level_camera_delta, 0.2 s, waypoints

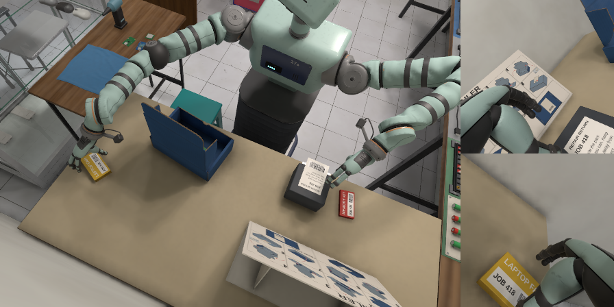R -377 857 405, 0 100 0, -76 0 -65, 81, tips 13 -8 104, 18 85 105, 3 86 105. L 371 736 327, -29 95 -8, 66 26 70, 53, tips 13 -7 104, 18 -72 106, 3 -72 105. Base. Camera 905, 8 88 47, 100 -9 0

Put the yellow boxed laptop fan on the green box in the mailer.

R499531501500500500488t500506501i500492500m500492500 L499501500500500500499t499500500i500499500m500499500 B500500500
